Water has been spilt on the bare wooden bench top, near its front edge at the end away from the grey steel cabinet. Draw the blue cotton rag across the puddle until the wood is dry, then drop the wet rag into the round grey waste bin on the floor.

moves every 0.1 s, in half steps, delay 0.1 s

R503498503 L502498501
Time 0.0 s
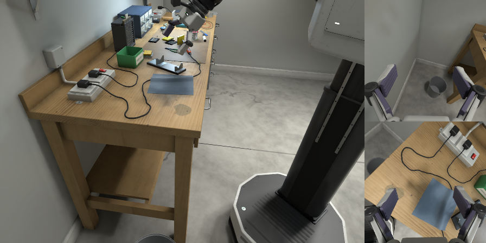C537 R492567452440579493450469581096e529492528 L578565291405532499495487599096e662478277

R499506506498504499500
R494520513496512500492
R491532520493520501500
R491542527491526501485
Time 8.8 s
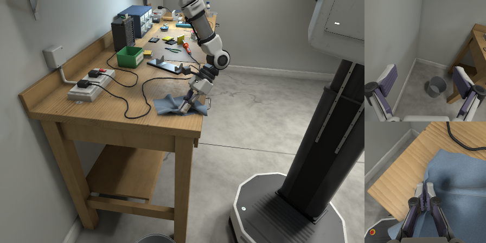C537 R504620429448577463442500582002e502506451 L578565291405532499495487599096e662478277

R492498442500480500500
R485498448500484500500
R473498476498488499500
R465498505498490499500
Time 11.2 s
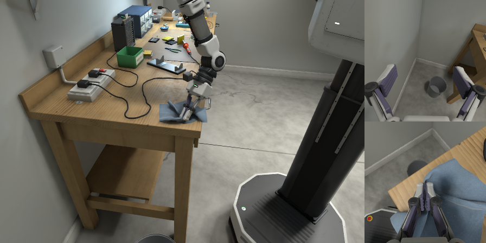C537 R504619415457577453424498566002e504502442 L578565290405532499494487599096e662478277

R461468424508496508500
R457472423507494509500
R452484419507494509500
R452496414509496510500
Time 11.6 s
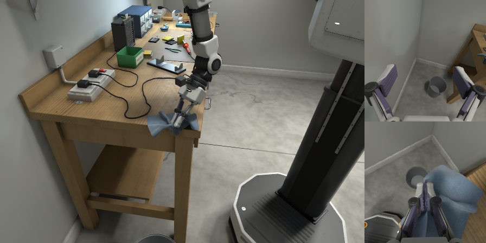C537 R495614398454577455423490562002e512494423 L578565291405532499495487599096e662478277

R455500418509496510500
R459500424507496509500
R467500440504498506500
R475500457504498506500
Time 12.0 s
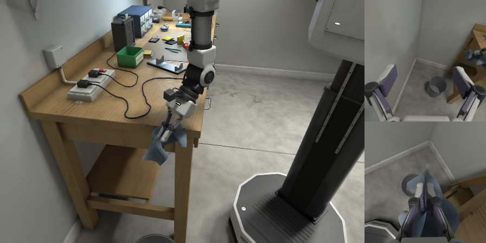C537 R487614382451576459422482560002e520494410 L578565290405532499495487599096e662478277

R486500477
hold
hold
hold
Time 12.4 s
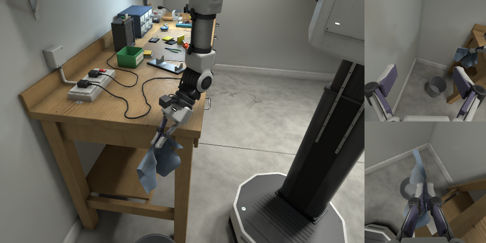C537 R485614378449576459422480559002e522495407 L578565290405532499495487599096e662478277

R500498504
hold
R499498506
R499500506
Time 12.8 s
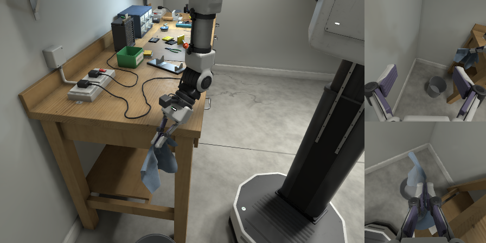C537 R485614378449576459422480559002e522495408 L578565290405532499495487599096e662478277

hold
hold
hold
hold
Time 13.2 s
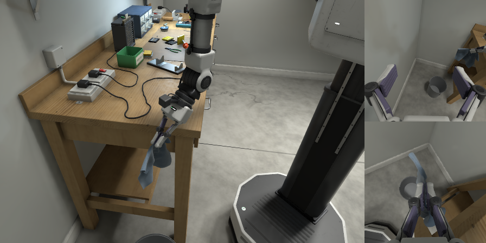C537 R485614379449576459422480559002e521495408 L578565290405532499495487599096e662478277

hold
hold
hold
hold
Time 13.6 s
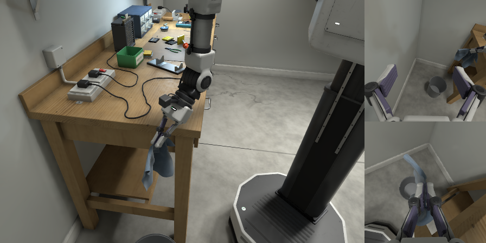C537 R485614379449576459422480559002e521495408 L578565290405532499495487599096e662478277

hold
hold
hold
hold
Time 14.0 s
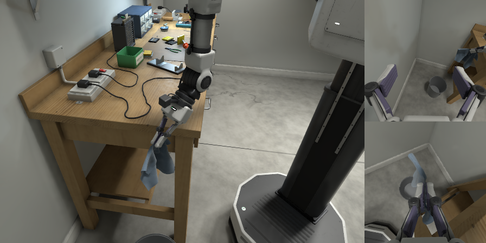C537 R485614379449576459422480559002e521495408 L578565290405532499495487599096e662478277

hold
hold
hold
hold
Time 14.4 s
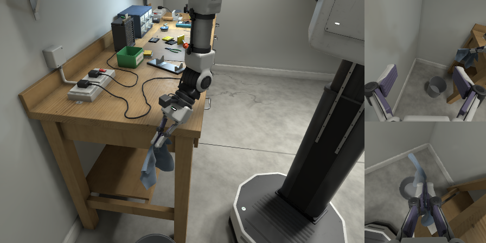C537 R485614379449576459422480559002e521495408 L578565290405532499495487599096e662478277

hold
hold
hold
hold
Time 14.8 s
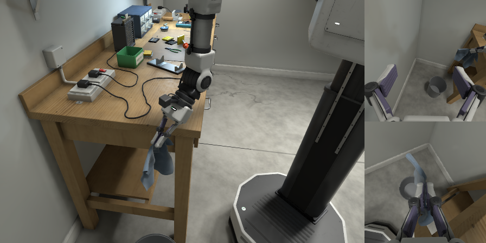C537 R485614379449576459422480559002e521495408 L578565290405532499495487599096e662478277

hold
hold
hold
hold
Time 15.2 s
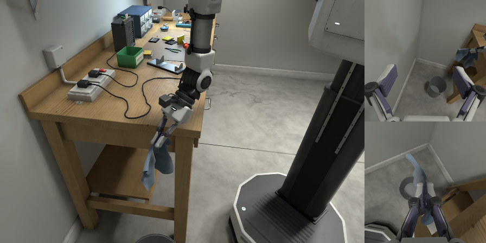C537 R485614379449576459422480559002e521495408 L578565290405532499495487599096e662478277

hold
hold
hold
hold
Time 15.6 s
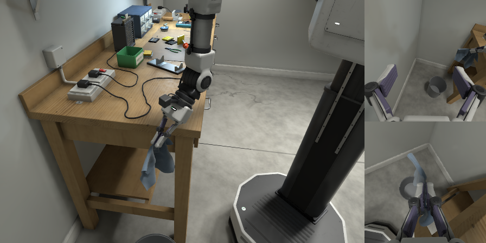C537 R485614379449576459422480559002e521495408 L578565290405532499495487599096e662478277

hold
hold
hold
hold
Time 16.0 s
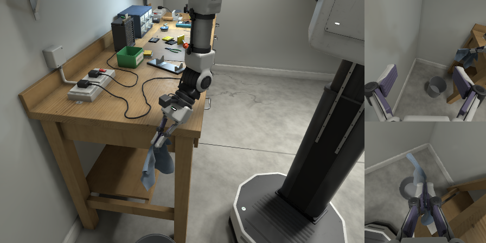C537 R485614379449576459422480559002e521495408 L578565290405532499495487599096e662478277

hold
hold
hold
hold
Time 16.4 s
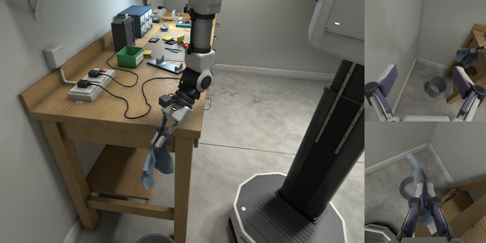C537 R485614379449576459422480559002e521495408 L578565290405532499495487599096e662478277

hold
hold
hold
hold
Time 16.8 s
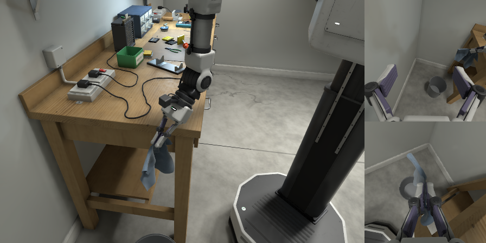C537 R485614379449576459422480559002e521495408 L578565290405532499495487599096e662478277

hold
R498516495500506500500
R494534484500510500500
R491550475498514499500
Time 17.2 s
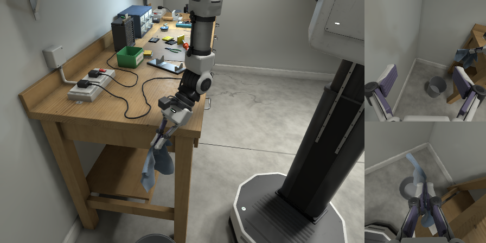C537 R484618377448576461424480562002e522499406 L578565290405532499495487599096e662478277

R491562470499518497500
R489572469497522497500
R490578467494522498500
R491584470491524496500
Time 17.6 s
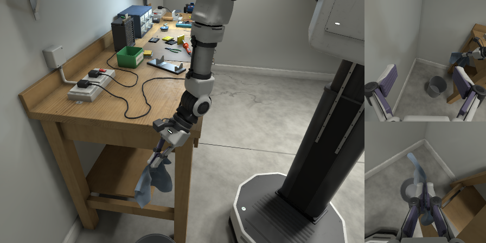C537 R482633370445577467433483573002e525514400 L578565290405532499495487599096e662478277

R492584473489524495500
R493584475489524495500
R494580478489524495500
R496572485489524495500
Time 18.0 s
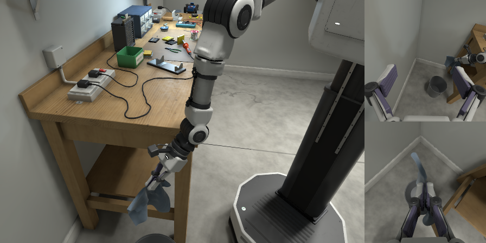C537 R480651364443577472446491584002e529534399 L578565290405532499495487599096e662478277

R498560490489524495500
R499546493488522497500
R500532496488518497500
R500516500493512497500
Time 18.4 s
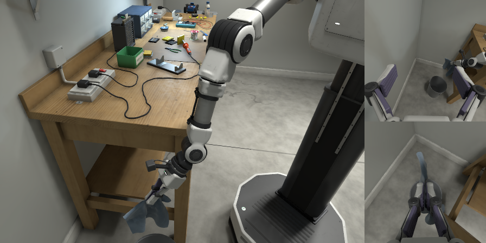C537 R479661362441577475460499592002e533548401 L578565290405532499495487599096e662478277

hold
hold
hold
hold
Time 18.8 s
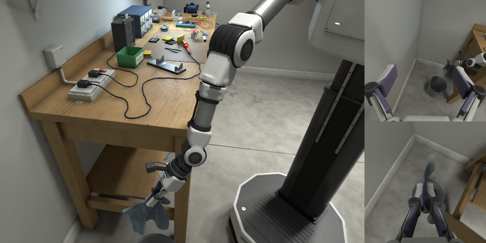C537 R479662361441577475462500593002e534549401 L578565290405532499495487599096e662478277

R500498504500500500540
R500498504500500500540
R501498503500500500540
R503498503500500500532
